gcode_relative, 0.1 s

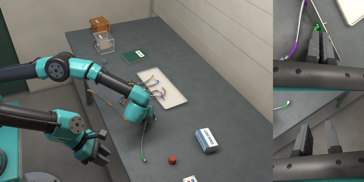R 499 -412 200, 63 -31 -71, -35 -93 10, 26. L 782 -112 34, 54 53 -66, 81 -52 25, 4. Camera 429 -876 953, 26 68 -69, 95 -32 4

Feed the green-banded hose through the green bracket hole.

T1 G91 G1 X0.1 Y0.1 Z0.0
T2 G91 G1 X-0.9 Y2.2 Z-0.9 A0.1 B-0.1 C-4.6 S0.3
